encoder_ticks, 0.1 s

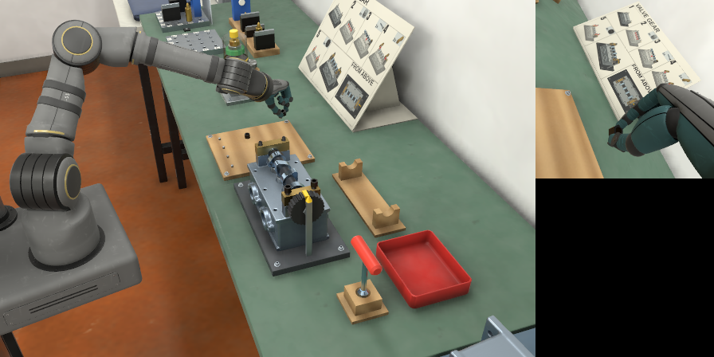R joints 123 -44 113 99 101 38 -83, 615 111 111, 27 5 -96, 89 36 27, 2, tips 13 30 105, 13 50 105, 6 37 55. Torso joints 515. Base. Camera 54 -957 784, 35 73 -59, 89 -46 -4
3450,1551,3336,3171,3197,2482,1109,2,13,30,105,13,50,105,6,37,55,515,0,0,2048

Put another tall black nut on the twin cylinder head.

3404,1648,3237,3257,3116,2499,1100,0,13,39,102,14,42,103,6,37,54,515,0,0,2048
